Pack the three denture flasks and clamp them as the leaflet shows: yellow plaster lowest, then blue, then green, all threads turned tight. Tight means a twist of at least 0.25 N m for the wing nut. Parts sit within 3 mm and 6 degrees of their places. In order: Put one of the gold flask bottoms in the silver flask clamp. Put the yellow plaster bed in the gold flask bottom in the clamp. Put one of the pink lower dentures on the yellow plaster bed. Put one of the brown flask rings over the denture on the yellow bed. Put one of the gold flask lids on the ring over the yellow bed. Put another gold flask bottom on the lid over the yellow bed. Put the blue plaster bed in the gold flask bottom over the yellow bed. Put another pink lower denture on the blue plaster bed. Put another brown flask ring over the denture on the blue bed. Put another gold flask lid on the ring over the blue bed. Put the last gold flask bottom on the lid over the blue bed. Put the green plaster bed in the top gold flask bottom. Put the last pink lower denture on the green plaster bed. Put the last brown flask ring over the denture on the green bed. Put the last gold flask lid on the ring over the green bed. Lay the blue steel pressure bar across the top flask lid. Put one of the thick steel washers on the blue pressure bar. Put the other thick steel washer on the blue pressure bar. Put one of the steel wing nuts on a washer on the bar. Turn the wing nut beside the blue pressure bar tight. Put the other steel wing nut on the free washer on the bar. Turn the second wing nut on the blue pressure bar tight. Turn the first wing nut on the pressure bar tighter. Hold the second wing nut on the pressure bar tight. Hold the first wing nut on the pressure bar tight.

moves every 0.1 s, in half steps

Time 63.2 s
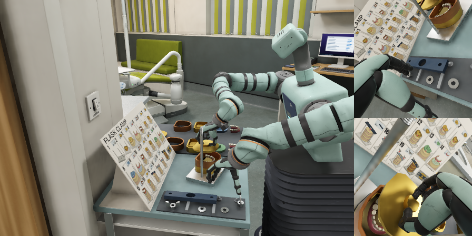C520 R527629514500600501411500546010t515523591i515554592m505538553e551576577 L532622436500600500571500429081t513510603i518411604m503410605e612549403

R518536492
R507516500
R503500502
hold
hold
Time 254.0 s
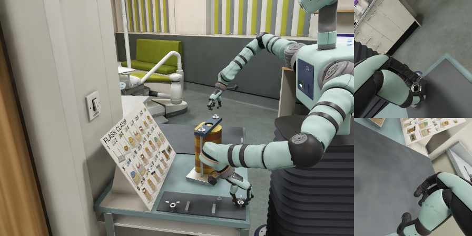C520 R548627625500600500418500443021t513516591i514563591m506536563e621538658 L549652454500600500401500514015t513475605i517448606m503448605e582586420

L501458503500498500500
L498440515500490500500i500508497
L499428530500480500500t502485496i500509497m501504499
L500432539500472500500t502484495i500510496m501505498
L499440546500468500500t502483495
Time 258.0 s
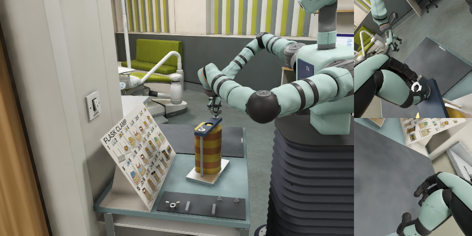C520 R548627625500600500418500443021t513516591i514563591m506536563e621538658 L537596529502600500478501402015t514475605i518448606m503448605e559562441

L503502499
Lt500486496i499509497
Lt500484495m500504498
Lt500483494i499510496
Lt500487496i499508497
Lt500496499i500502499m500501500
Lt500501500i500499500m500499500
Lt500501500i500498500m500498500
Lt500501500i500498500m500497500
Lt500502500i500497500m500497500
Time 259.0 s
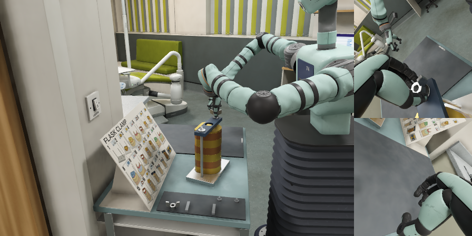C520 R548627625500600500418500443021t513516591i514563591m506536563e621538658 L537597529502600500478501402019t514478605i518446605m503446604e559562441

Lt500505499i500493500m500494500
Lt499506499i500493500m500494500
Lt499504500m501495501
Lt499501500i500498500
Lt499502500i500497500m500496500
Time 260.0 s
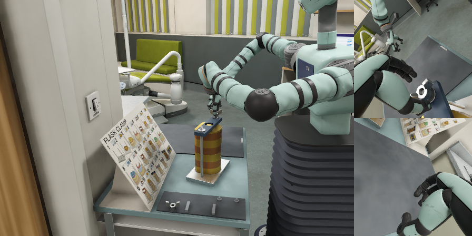C520 R548627625500600500418500443021t513516591i514563591m506536563e621538658 L536595531500600500478500402047t513490604i518431605m504431605e558561443

L474498525
L481498533
L498498540
L519496539
L536496530
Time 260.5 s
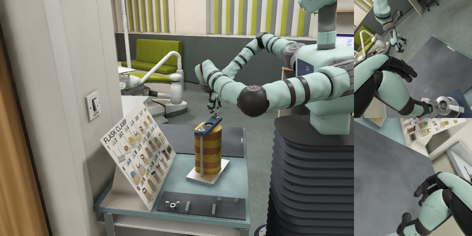C520 R548627625500600500418500443021t513516591i514563591m506536563e621538658 L535595541500600500478500402051t512494604i518431605m504431605e555561452

L545498510t500496500
L546498492
L538498471t503496501
L524498458t504497501
L504498454
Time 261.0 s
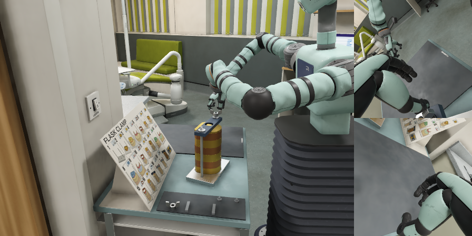C520 R548627625500600500418500443021t513516591i514563591m506536563e621538658 L544595536500600500478500402044t511487605i518431605m504430605e557561446

L485498454t504502500
L468500468
L458500485t501505500
L459498507t499505500
L464498526t497505500
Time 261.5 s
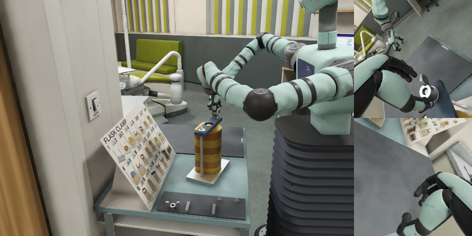C520 R548627625500600500418500443021t513516591i514563591m506536563e621538658 L534595533500600500479500402048t518491605i518431605m504430605e558561444

L481498537t496504500
L500496544t495501499
L522496538t495498499
L538496526t496495500
L546496508t498494500
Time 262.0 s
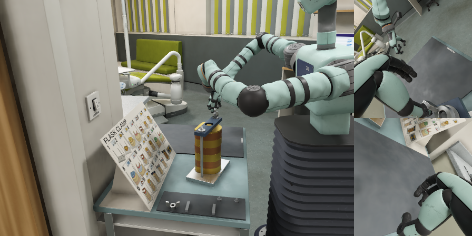C520 R548627625500600500418500443021t513516591i514563591m506536563e621538658 L538595542500600500478500402052t509495604i518431605m504430605e555561452

L546498487t501493500
L538498471t503494500
L522498457t505496501
L502498453t506499501
L484500456t506502501
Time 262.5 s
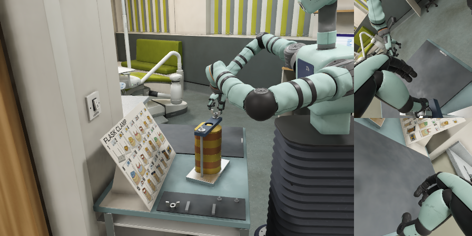C520 R548627625500600500418500443021t513516591i514563591m506536563e621538658 L543595534499600500478500402042t512485604i518431605m504430605e558561444

L466500471t504504501
L456498489t502505500
L458498508t499505500
L466498527t497505500
L484498539t495503500
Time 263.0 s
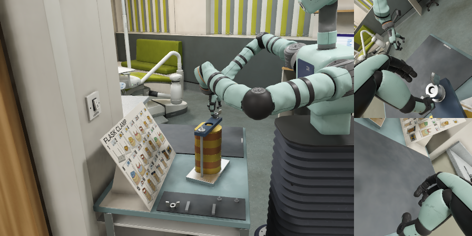C520 R548627625500600500418500443021t513516591i514563591m506536563e621538658 L533596535500600500479500402051t517494605i518431605m504430605e557561447

L503498543t494501500
L523496536t495498499
L539496525t496496499
L547496506t499494500
L547496486t501493500
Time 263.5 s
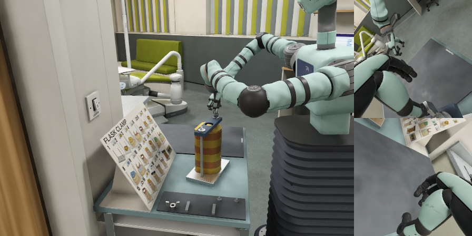C520 R548627625500600500418500443021t513516591i514563591m506536563e621538658 L540596542500600500478500402050t508493604i518431605m504430605e555561451

L537498468t503494501
L520498456t505496500
L499498453t506499501
L478500458t506502500
L463500472t504504501
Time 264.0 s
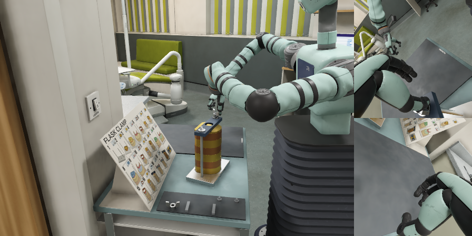C520 R548627625500600500418500443021t513516591i514563591m506536563e621538658 L541596532500600500478500402042t515486604i518431605m504430605e558561442

L457500491t501506500
L459498511t499506500
L470498529t497506500
L488498541t495503500
L506496542t494500500
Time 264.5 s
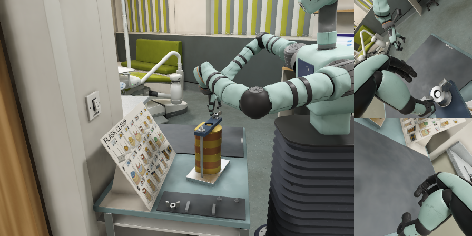C520 R548627625500600500418500443021t513516591i514563591m506536563e621538658 L533596538500600500478500402053t515496604i518431605m504430605e556561450

L526496536
L540496523t496495500
L546496504t499494500
L546498485t501493500
L533498466t504494500
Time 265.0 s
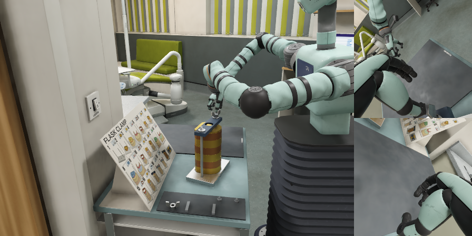C520 R548627625500600500418500443021t513516591i514563591m506536563e621538658 L543596540500600500478500402047t507490604i518431605m504430605e556561450

L519498455t505496500
L497498452t506499500
L478498458t505502501
L462500474t504505501
L456500493t502506501
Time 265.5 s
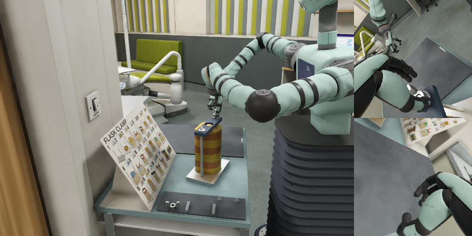C520 R548627625500600500418500443021t513516591i514563591m506536563e621538658 L538596531500600500478500402044t516487605i518431605m504430605e559561442

L461498517t499506500
L470498531t497505500
L491498539t495503500
L508496539t494499500
L511496525t494496500
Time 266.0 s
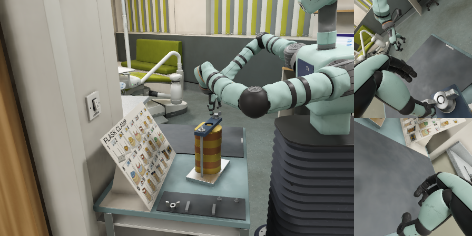C520 R548627625500600500418500443021t513516591i514563591m506536563e621538658 L534596540500600500478500402055t514498604i518431605m504430605e556561451

L507496508t495492500
Lt498491500
Lt500490500
Lt501489500
Lt501489499
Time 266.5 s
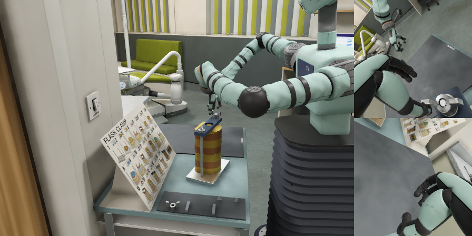C520 R548627625500600500418500443021t513516591i514563591m506536563e621538658 L534596540500600500478500402051t510494604i518431605m504430605e555561452

Lt502490499
Lt502491499
Lt503493500
Lt504494500
L504494498
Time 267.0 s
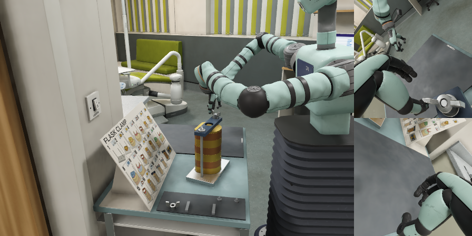C520 R548627625500600500418500443021t513516591i514563591m506536563e621538658 L533596540500600500478500402044t510487604i518431605m504430605e555561452

L500492493t505497501
L499482490t505499501
L502466492t505501501
L500458488500498500500t502497500i500504500m500504500
L492458477500494500500t501498500i500505500m500505500
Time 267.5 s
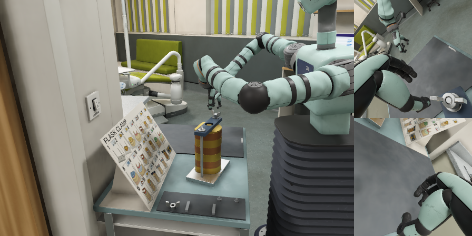C520 R548627625500600500418500443021t513516591i514563591m506536563e621538658 L532589538500600500479500402040t514485605i518433605m504432605e555558451

L484466463500486500500i500505500m500505500
L478478453500476500500i500501500m500501500
L478486450500468500500t500494499i500503499m500501499
L480492454500464500500t499500500i500501500m500501500
L482494460500464500500t500495499i500505500m500503500
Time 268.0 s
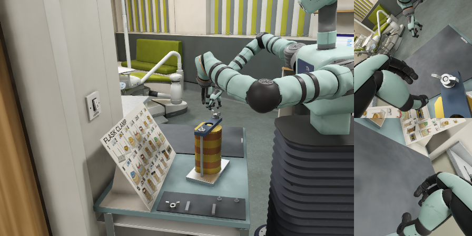C520 R548627625500600500418500443021t513516591i514563591m506536563e621538658 L526585526500600500506500400033t513482604i518437605m504436605e558553440

L482496462500464500500t500502500i500499500m500499500
L482498462500464500500t500502500i500500501m500501500
L483500461500464500500i500499500
L483500461500464500500
L484500463500464500500
